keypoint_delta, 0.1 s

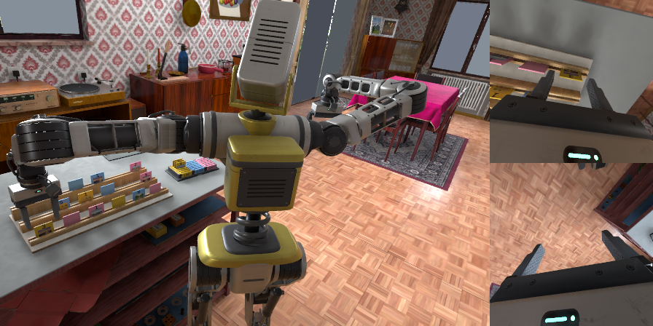R 352 414 1164, 0 100 0, -98 0 -19, 110. L -523 601 724, 0 100 0, -67 0 -74, 62. Base. Camera 684, 5 44 89, 99 -10 0

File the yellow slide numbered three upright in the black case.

R500500500 L500507501 B500500500
